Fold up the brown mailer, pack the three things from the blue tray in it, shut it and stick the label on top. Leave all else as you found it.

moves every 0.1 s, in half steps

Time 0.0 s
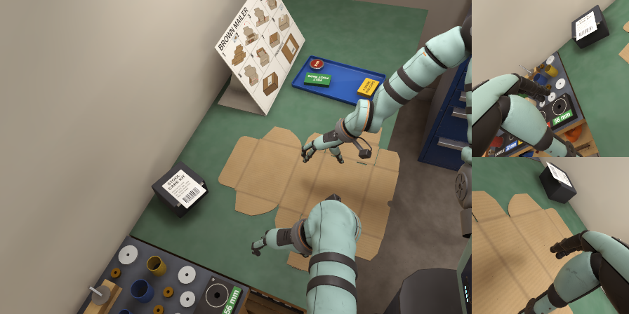C554 R532725402500600500401500517081t513490603i518589604m503590605e605627402 L499695324500600500599500483081t513510603i518411604m503410605e516635246

R502496499 L503496497
R503490497 L503492497e504492501
R503478497e507492506 L503478497e513470504
R503464497501500502500e513482512 L505462497e524450505
R505452497e510468507 L505450497501500502500e526440505
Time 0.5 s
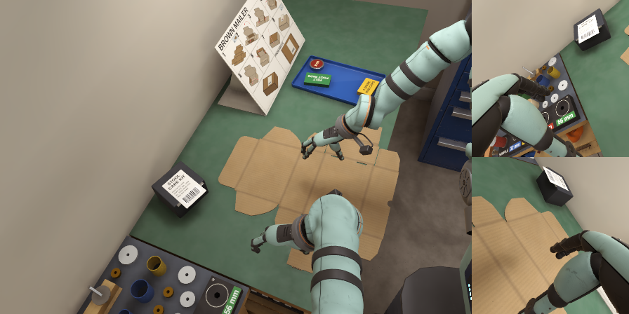C554 R532719402499600500401499517081t513490603i518589604m503590605e607624402 L499689324500600500599500483081t513510603i518411604m503410605e519628247

R505442497e506456500 L505442497e526440503
R503448497e505462504 L501450496e520448504
R501456498e506470508 L499458496e517454505
R501460498e506472508 L499460498e515458504
R501462498e506474510 L500462500e513460506
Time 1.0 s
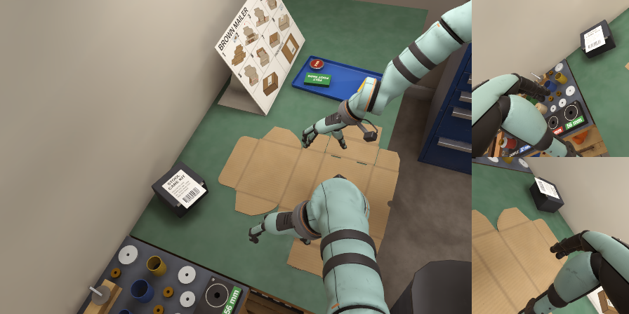C554 R532707402499600500401499517081t513490603i518589604m503590605e609614403 L499677324499600500599501483081t513510603i518411604m503410605e525613247

R502460499e507476512 L501462498e513458506
R502458499500500500500e509476513 L501460496e513456506
R503458497e510480515 L501460496500500500500e513456506
R503464497e512490522 L501466498e510458507
R501478498e515506527 L501478498e508468509
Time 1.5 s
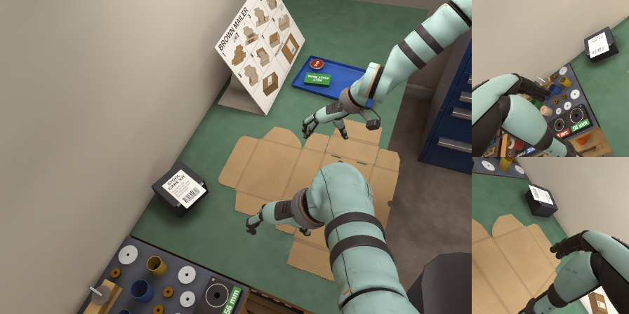C554 R532696402500600500401499517081t513490603i518589604m503590605e612607406 L499666324499600500599501483081t513510603i518411604m503410605e529600248

Re509514519 L501492498501500498500e504486507
hold
L499498496500500500500
R501494496501500498500
hold
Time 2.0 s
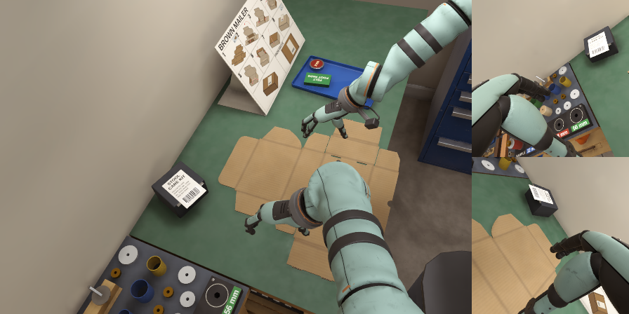C554 R532697402501600500401501517081t513490603i518589604m503590605e613608409 L499667324500600500599500483081t513510603i518411604m503410605e529599249

B500499499
B499493496
B498482491
B497471486
B495461481
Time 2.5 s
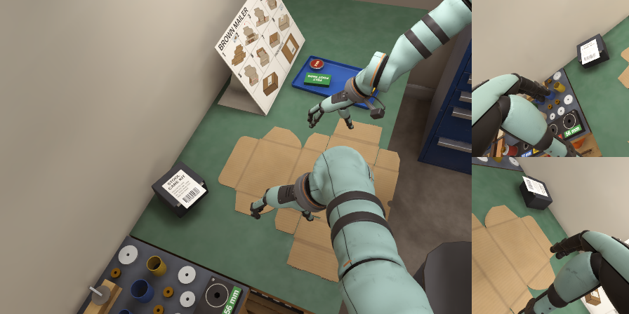C554 R538696412501600501402501520081t513490603i518589604m503590605e618608415 L502666335500600501598500480081t513510603i518411604m503410605e530598258

R507502512498500501500 B494453476
B493447473
B492442471
B492440470
B492440470
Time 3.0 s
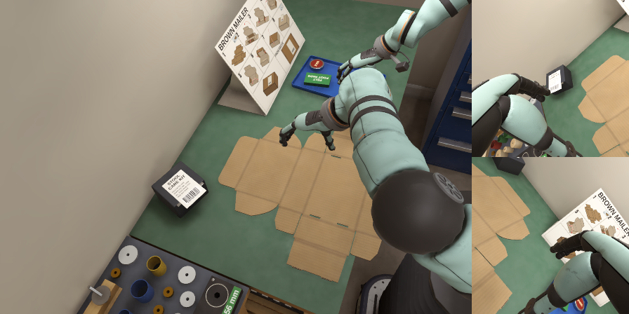C554 R563697450500600500405500531081t513490603i518589604m503590605e642608442 L520667378500600500595500469081t513510603i518411604m503410605e538598295

B493443471
B493446473
L500496494 B494452476
B495460480
B496470485
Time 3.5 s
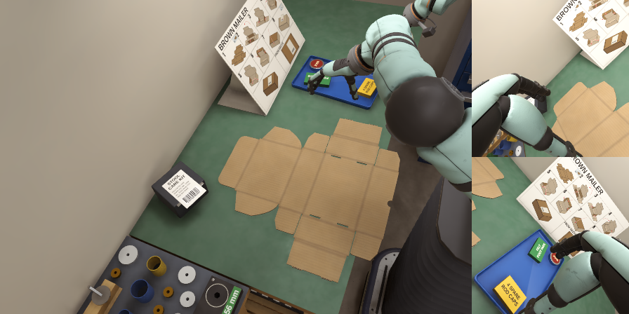C554 R587697480500600499408500539081t513490603i518589604m503590605e666608465 L537666412500600500592500461081t513510603i518411604m503410605e548598328

B498480490
B499491495
hold
hold
hold
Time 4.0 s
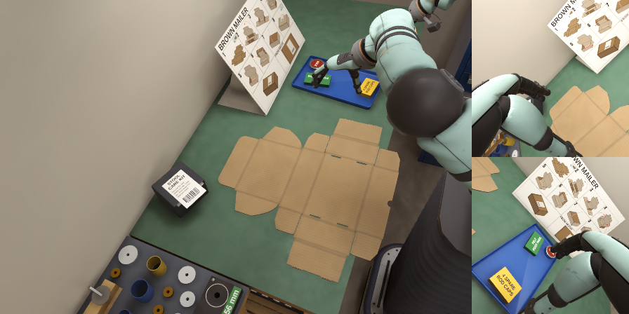C554 R590696482500600500409500540081t513490603i518589604m503590605e671608469 L539666414500600500591500460081t513510603i518411604m503410605e550598334

hold
hold
L506498502500500500500
L507502498504498495500
L516508496509496482500e489510495
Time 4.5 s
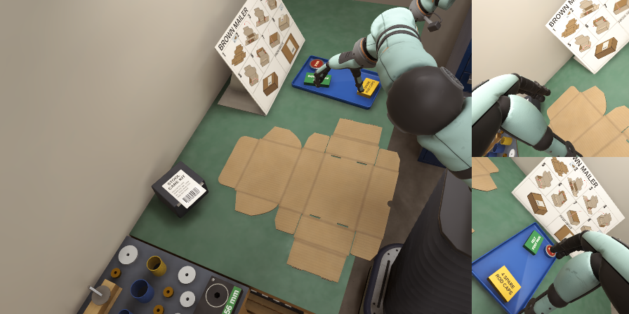C554 R591697483500600500409500540081t513490603i518589604m503590605e671608469 L541667416503600502592498460081t513510603i518411604m503410605e550599335

L529516500516490467500e483516493
L546522505520484452500e476524489
L561520511526478437500e468534482
L572510518531470421500e461542476
L577492522534460408500e459546470
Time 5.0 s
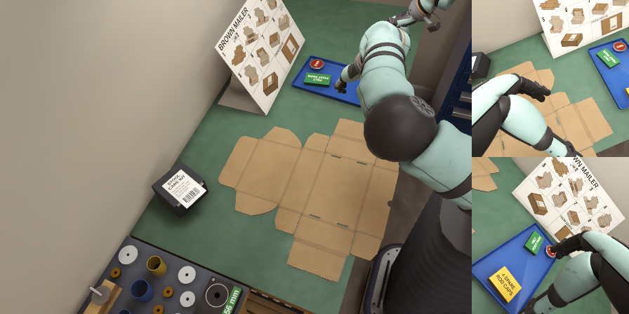C554 R591696483500600500409500540081t513490603i518589604m503590605e671608469 L558671421553579531585453474081t513510603i518411604m503410605e543606330

L571470522534450393500e455556462
L556446522534440379500e452570457
L527422522529430367500e456570450
L487408517524424355500e458580442
L442406506520420348500e462588437
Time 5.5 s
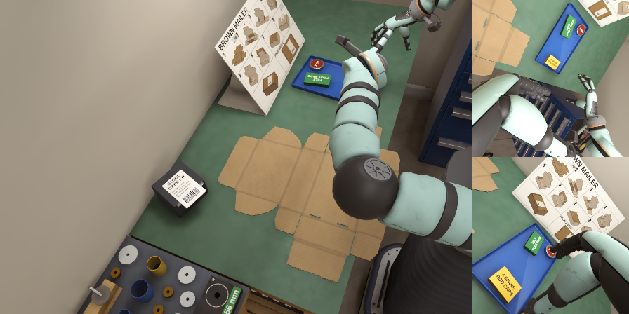C554 R591696482500600500409500540081t513490603i518589604m503590605e671608469 L564650429551482584497402481081t513510603i518411604m503410605e531623317

L394418491514418340500e470586431
L356444472512416333500
L332482446510416332500
L325526421510418334500
L333566401509418336500
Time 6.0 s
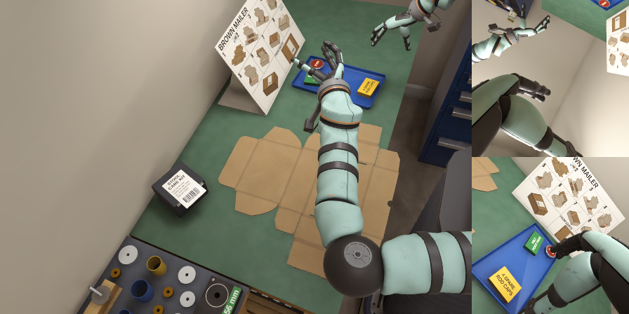C554 R591696482500600500409500540081t513490603i518589604m503590605e671608469 L518646415433488573427489432081t513510603i518411604m503410605e527644297

L359598383509420344500
L391618371509420357500
L424628364506422369500
L458628363504426383500
L485618369500430396500e526532437
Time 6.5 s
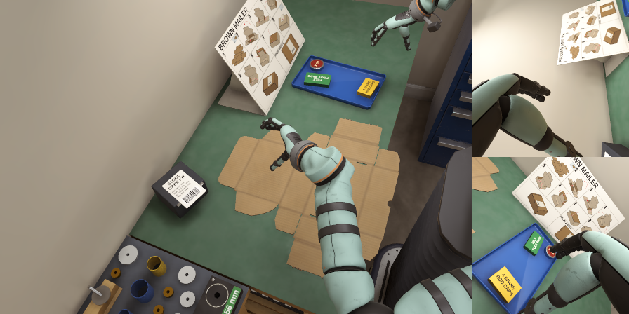C554 R590696482500600500409500540081t513490603i518589604m503590605e671608469 L496682378441578522519540410081t513510603i518411604m503410605e532659276

L507604379496436412500e526526445
L522586394494442426500e525524455
L530568409493450438500e523520463
L530552423491460450500e517508469
L527538441491470464500e513506477
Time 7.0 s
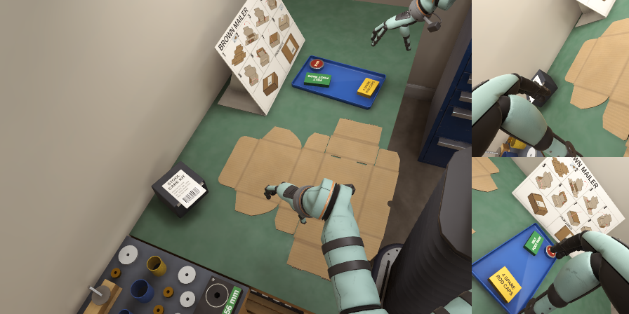C554 R591696482500600500409500540081t513490603i518589604m503590605e671608469 L504703353492600502573508432081t513510603i518411604m503410605e539665263

L520522460494480477500e510506486
L512510479496490486500e504502493
hold
hold
L501496498
hold
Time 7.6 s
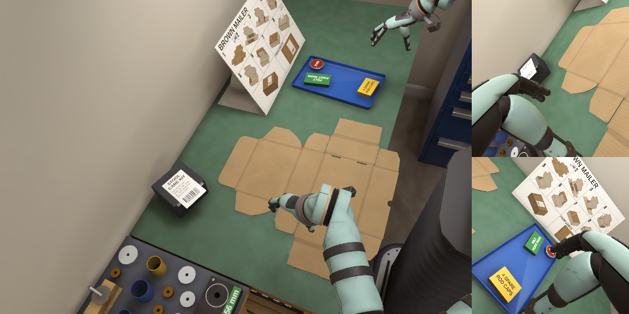C554 R590696482500600500409500540081t513490603i518589604m503590605e671608469 L507706349500600500577500437081t513510603i518411604m503410605e540665261

hold
hold
L502496499
L503494497
hold
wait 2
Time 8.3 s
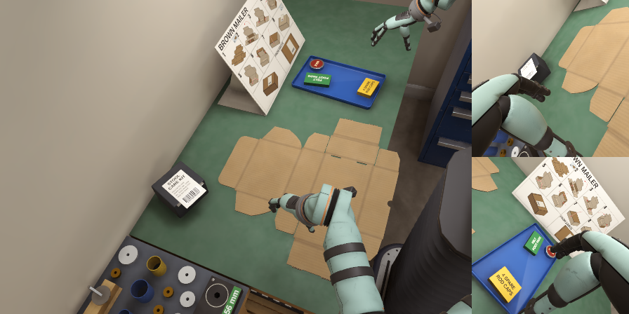C554 R591696482500600500409500540081t513490603i518589604m503590605e671608469 L507705348500600500577500437081t513510603i518411604m503410605e540665261

Re512518508
Re527540516
Re529544516
Re521536512
Re514528508
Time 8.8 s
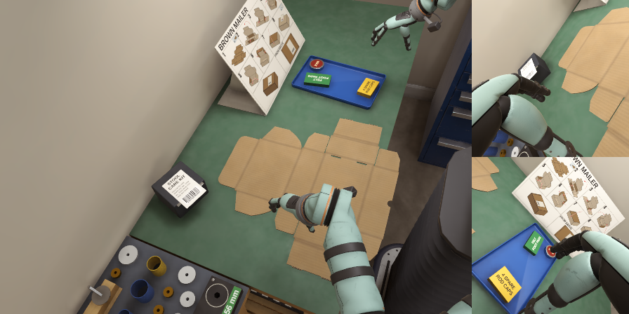C554 R591696482500600500409500540081t513490603i518589604m503590605e676616472 L507705349500600500577500437081t513510603i518411604m503410605e540665261

L501498498
Re505516505
hold
Re503514505
hold
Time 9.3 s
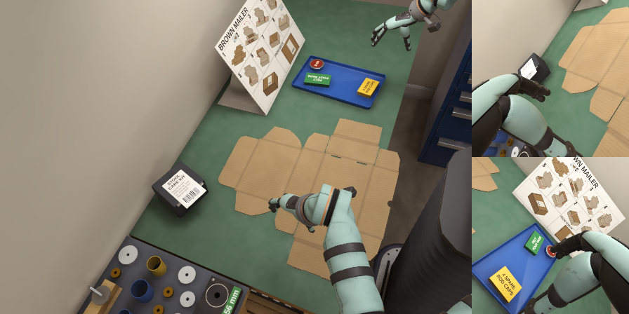C554 R590696482500600500408500540081t513490603i518589604m503590605e678619473 L507705349500600500577500437081t513510603i518411604m503410605e540665261

hold
Re503508503
hold
hold
Re501508502
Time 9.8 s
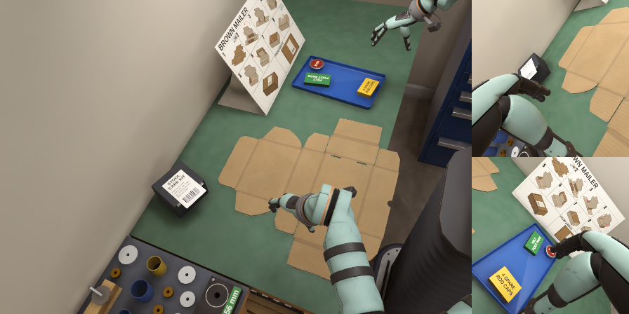C554 R591697482500600500409500541081t513490603i518589604m503590605e679620473 L507705349500600500577500437081t513510603i518411604m503410605e540665261

hold
hold
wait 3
Li499500500m500511500
Li497500500m500533492
Li496500500m501548473
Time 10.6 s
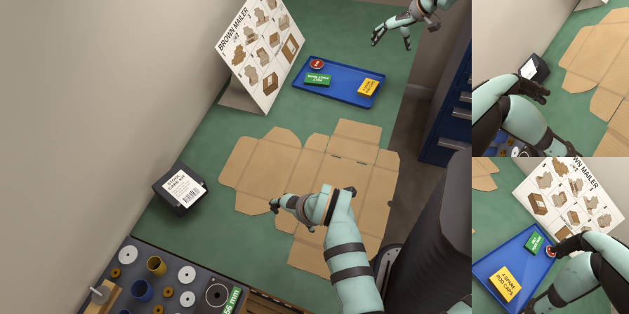C554 R591696482500600500409500540081t513490603i518589604m503590605e679621473 L507705349500600500577500437080t513510603i517411604m503424604e540665261

Li496500500m502539461
Lm502520466
Lm501505482
hold
Lm500500498
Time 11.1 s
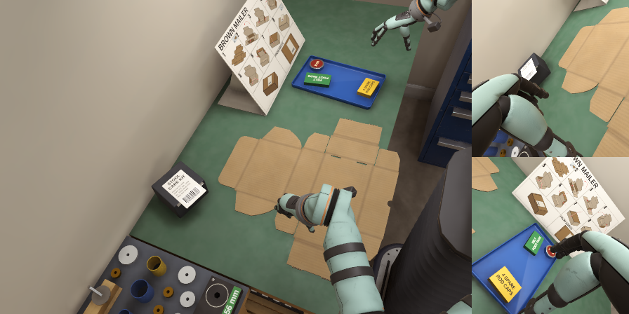C554 R591696482500600500409500540081t513490603i518589604m503590605e679621473 L507705349500600500577500437060t513511603i513412604m505463563e540665261

hold
Ri499500500m500489500
Ri497500500m500467492
Ri496500500m501452473
Ri496500500m502461461
Rm502480466
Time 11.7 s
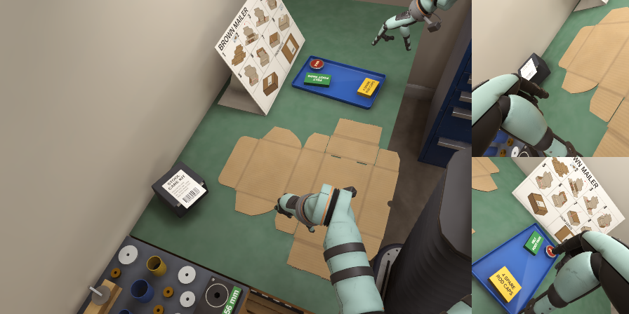C554 R591696482500600500409500540063t513490603i514589604m504542581e679621473 L507705349500600500577500437060t513511603i513412604m505463562e540665261

hold
hold
hold
R472520475499496498500t500504501i500495501 L499520498499496498500t500496501i500505501
R443544453498492493500t500508500i500490497 L497542497496494493500t500492500i500510497
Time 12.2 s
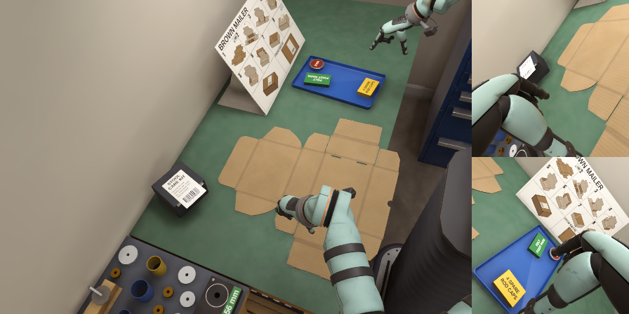C554 R587700479502600499408502538056t513492604i513584605m505536563e676623475 L507708348502600499579498438056t513508604i513416605m505463562e540666261

R432552447498492493500t500511496i500488491 L495550496494494490500t500489496i500512491
R432552447498492493500t500513490i500491488 L497552497494494492500t500487490i500509488
R436552447498492493500t500512487i500492488 L497548495493494494500t500488487i500508488
R438550447498492493500t500508491i500497494 L499546496496494493500t500492491i500503494
R439548445497492495500t500504495i500497497 L499546496496494493500t500496495i500503497
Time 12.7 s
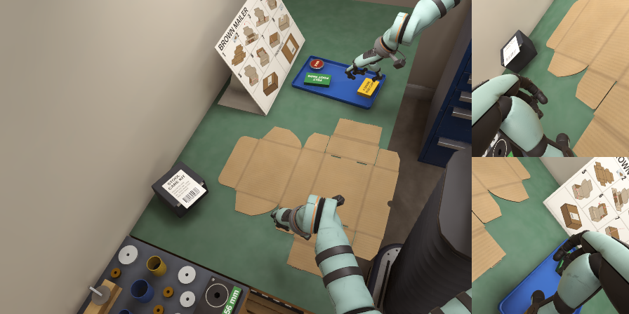C554 R568715464510599497405510531031t513509592i513569592m505536563e652637482 L506723348510599494581488443031t513491592i513431592m505463562e541672265

R436550447497492495500t500501500 L499546496495496495500t500499500
R434552448498492493500t500506500i501493499m500500498e409544493 L499544498495496495500t500494500i501507499m500500498
R436552448500492494500t499500500i500499500m500501500 L499542498t499500500i500501500m500501500
R444552455499492496500t500505498i501495499m500500499 L501540498499498498500t500495498i501505499m500500499
R458556463499494498500t500498499i500503501m500500501 L501538498t500501499i500497501m500500501
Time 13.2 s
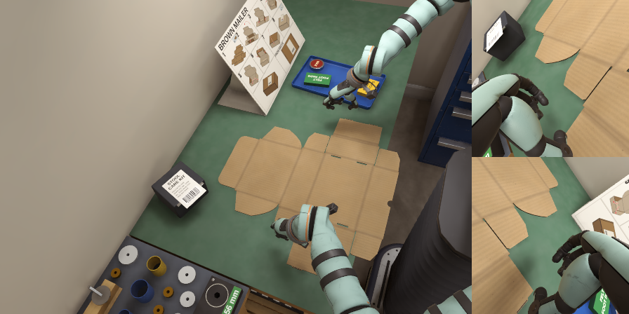C554 R551731450516599496404517524025t513513591i514564591m506537562e628650479 L505736347515598491582483446025t513487591i514436591m505464561e542678268

R477562477 L502536499
R492562491 L502532499
R501536498500500500500t500499500 L502516501
L504504501t500501500
R502498501 L502498499
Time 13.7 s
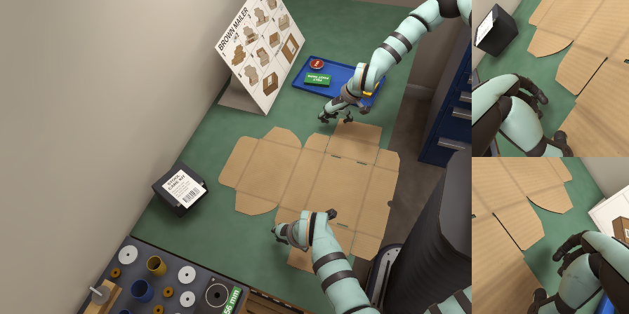C554 R549742448517598496404518523029t513511591i513568592m505536562e622659476 L505742347515599491582483446028t513489591i513432592m505463562e543682269

hold
hold
R502500499 L502502499
R504506499 L502506499
R504508499 L502506499
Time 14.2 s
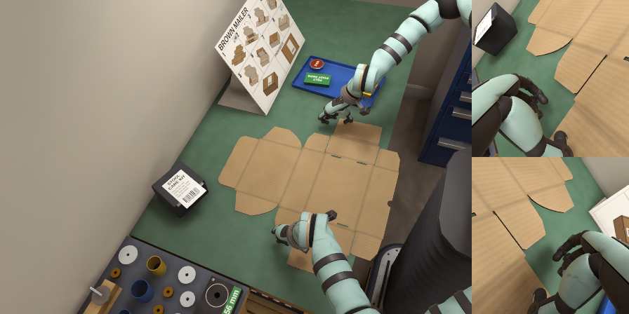C554 R549743448517598496404517523029t513511591i513568592m505536562e622660476 L505743347515599491582483446028t513489591i513432592m505463562e544683269

R502508499 L504506499
R502508499 L504508499
R502506499 L502508499
R502506499 L501508498
R502508499 L500508500
